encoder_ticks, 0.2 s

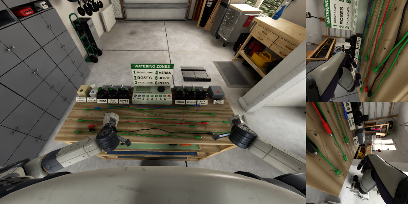R joints -35 67 -1 130 -8 -77 43, 364 -489 963, -1 -69 -73, 100 -6 4, 10, tips 17 29 107, 18 65 108, 6 43 74, -10 40 66, -22 39 60. L joints 11 50 -58 136 -23 -95 34, 395 264 958, 23 64 -74, -96 26 -7, 10, tips 17 -29 107, 18 -65 108, 6 -43 74, -10 -40 66, -22 -40 60. Torso joints 819. Base. Head 0 53. Camera 124 0 1522, 60 0 -80, 0 -100 0
1648,2815,2037,3533,1958,1175,2533,10,17,29,107,18,65,108,6,43,74,-10,40,66,-22,39,60,2171,2613,1393,3595,1785,962,2439,10,17,-29,107,18,-65,108,6,-43,74,-10,-40,66,-22,-40,60,819,0,0,2048,2047,2651

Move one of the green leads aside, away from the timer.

1715,2783,1919,3488,1856,1157,2492,10,18,29,107,18,65,108,6,44,75,-10,40,67,-21,39,59,2187,2593,1325,3549,1721,953,2388,10,17,-30,107,18,-65,108,6,-43,74,-10,-40,65,-21,-39,59,820,0,0,2048,2048,2651
